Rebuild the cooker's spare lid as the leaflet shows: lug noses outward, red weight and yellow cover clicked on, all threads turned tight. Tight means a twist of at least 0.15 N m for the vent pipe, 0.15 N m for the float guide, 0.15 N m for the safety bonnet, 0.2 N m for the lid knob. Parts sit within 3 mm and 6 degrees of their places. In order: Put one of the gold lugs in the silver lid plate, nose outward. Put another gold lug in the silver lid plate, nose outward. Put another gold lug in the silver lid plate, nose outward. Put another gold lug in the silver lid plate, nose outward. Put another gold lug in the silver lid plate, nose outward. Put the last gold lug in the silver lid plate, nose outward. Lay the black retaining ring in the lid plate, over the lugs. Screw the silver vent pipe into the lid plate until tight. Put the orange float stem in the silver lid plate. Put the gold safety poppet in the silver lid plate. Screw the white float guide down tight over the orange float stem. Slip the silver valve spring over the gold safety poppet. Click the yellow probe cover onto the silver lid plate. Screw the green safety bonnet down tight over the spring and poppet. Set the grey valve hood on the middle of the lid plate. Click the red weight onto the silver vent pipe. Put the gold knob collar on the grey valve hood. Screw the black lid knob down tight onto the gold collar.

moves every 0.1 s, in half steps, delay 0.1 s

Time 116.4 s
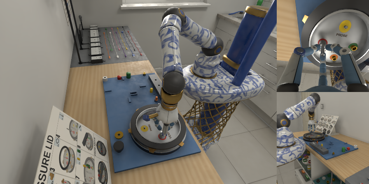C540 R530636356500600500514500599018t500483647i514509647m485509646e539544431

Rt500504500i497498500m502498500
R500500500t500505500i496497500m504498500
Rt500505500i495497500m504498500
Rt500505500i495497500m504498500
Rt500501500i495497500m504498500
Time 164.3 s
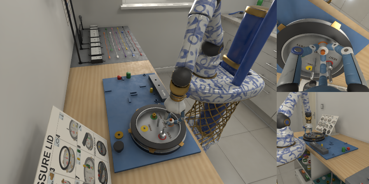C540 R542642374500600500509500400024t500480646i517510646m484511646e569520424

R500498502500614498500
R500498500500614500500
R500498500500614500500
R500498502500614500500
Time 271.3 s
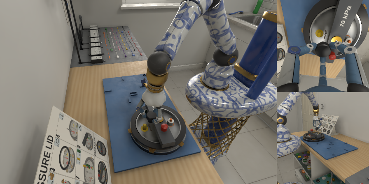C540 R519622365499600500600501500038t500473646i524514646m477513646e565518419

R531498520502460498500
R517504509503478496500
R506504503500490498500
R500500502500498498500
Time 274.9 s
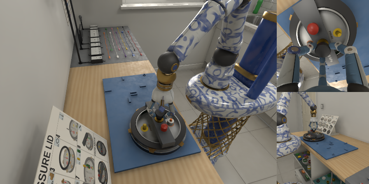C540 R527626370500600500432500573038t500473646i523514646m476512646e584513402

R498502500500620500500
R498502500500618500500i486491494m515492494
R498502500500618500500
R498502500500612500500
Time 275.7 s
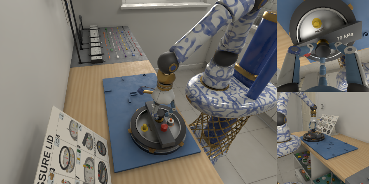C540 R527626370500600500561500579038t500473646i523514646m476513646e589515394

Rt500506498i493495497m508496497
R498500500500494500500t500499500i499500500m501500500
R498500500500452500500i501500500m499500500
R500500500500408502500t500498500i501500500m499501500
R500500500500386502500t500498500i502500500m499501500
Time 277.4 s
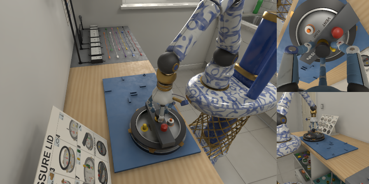C540 R527626370500600500414500448050t500467646i529516646m471516646e579513408

R500500500500384500500
R500500500500382500500
R500500500500382500500
R500498500500382502500
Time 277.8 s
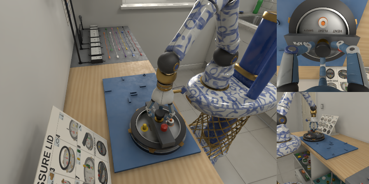C540 R527626370500600500485500401050t500467646i529516646m471516646e576513413

R500498500500382502500
R500500500502384500500
R500500500502384500500
R500500500500382500500
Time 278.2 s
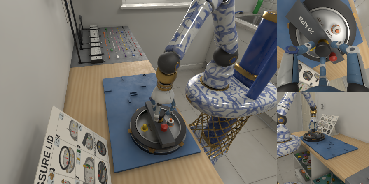C540 R527626370500600500559500419050t500467646i529516646m471516646e572514417

R502500502500382500500
R500500502500384502500
R500500500500392502500e487504518
R500500500500432500500
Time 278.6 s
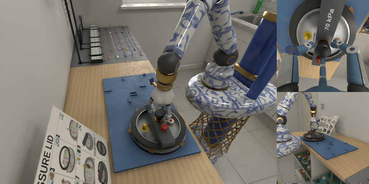C540 R527626370500600500600500504050t500467646i529516646m471516646e569515422

R500500500500474500500
hold
hold
Rt500502500i498499500m502499500
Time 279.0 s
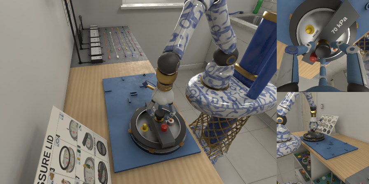C540 R527626370500600500594500535050t500467646i529516646m471516646e567515423

Rt500505500i496498500m504498500
Rm504498500
Rt500504500i496498500m504498500
Rt500504500i496498500m504498500
Rt500501500i500501500m501500500
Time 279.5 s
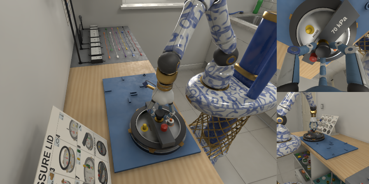C540 R527626370500600500594500534042t500471646i525514646m474515647e567515423

Rt500504498i495497498m506497497
Rt500509497i489494496m512493495
R500500500500508500500t500512495i485491493m516491493
R500500500500550500500m515491494
R500500500500594500500t500511496i486492494
R500498500498612500500
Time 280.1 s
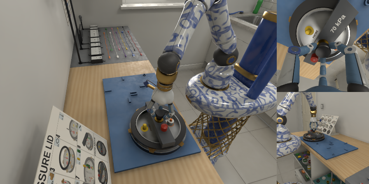C540 R527626370500600500596500528038t500473646i524513646m476514646e568515422

R500498500498616500500m514491494
R500498500500618498500i485493494
R500498500500618498500
R500498500500618500500
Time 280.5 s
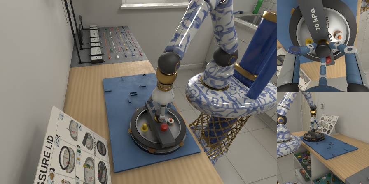C540 R527626370500600500579500438038t500473646i524513646m476514646e572514417

R500498500500618500500
R500498500500618500500
R500498500498618500500
R500498498498616498500
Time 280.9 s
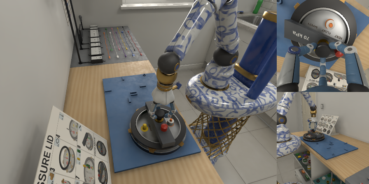C540 R527626370500600500502500400038t500473646i524513646m476514646e575513413

R498498498500616498500
R498498500500618500500
R500498500500618500500
R500500500498618500500
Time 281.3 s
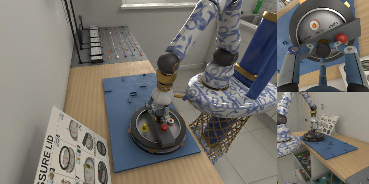C540 R527626370500600500424500434038t500473646i524513646m476513646e578512409

R500500500500618500500
R500498500500618500500
R498498500500616500500
R500498500498616500500
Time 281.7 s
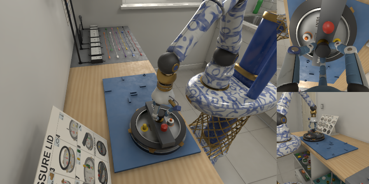C540 R527626370500600500401500517038t500473646i524513646m476513646e581513405

R500500500500618500500i486494494m513491494e519504475
R500500500500618498500
R500498500500618500500
R500500500500618500500
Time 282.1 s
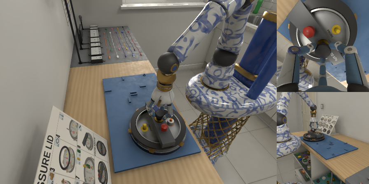C540 R527626370500600500450500587038t500473646i524513646m476513646e584513400

R500500500500618500500
R500500500500616498500
R500500500500608498500
R500498500500570500500
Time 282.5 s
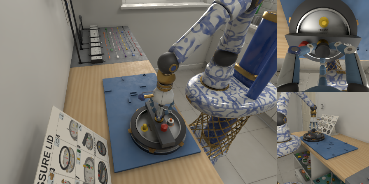C540 R527626370500600500535500594038t500473646i523513646m476513646e588514396

hold
hold
hold
hold
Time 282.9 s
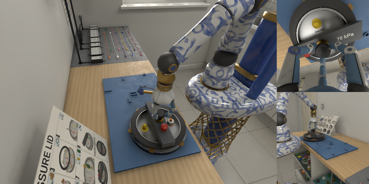C540 R527626370500600500562500579038t500473646i523514646m476513646e589515394

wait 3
R500496500t500506498i493496497m507496497
R500496500500492500500t500501500i499500500m501500500
R500496500500452500500t500499500i501500500m499500500
R502496500500408500500t500498500i501500500m499501500
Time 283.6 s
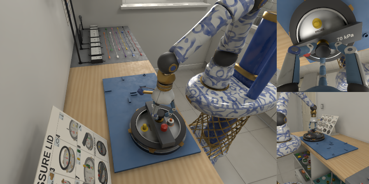C540 R527626370500600500556500583040t500472647i524515646m475514647e589515394

R502498500500386502500t500498500i502500500m499501500
R500500500500382502500t500497500i502501500m498502500
R500500500500382500500i503501500
R500500500500382500500t500498500i502501500
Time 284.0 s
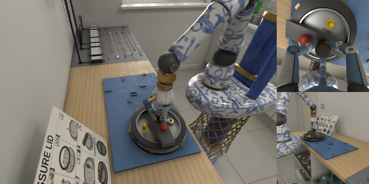C540 R527626370500600500476500597045t500469647i526515646m473515647e586513399

R500500500500382502500t500498500m499501500
R500500502500384502500m499501500
R500500502500384500500
R500500500500382500500i501501500
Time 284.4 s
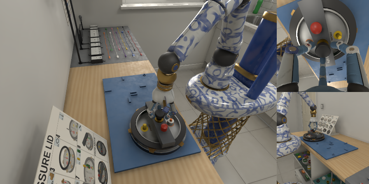C540 R527626370500600500410500544049t500467647i528516646m471516647e583513403

R500498500500382500500
R500498500500384500500
R500500500500382502500
R500500500500382502500
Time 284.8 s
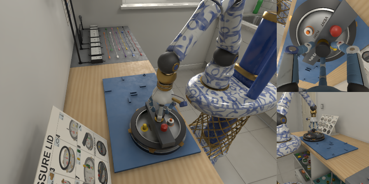C540 R527626370500600500405500469050t500467647i529517646m471516647e580512407

R500500500500384500500
R500500500500384500500
R500500500500382500500
R500500502502382502500
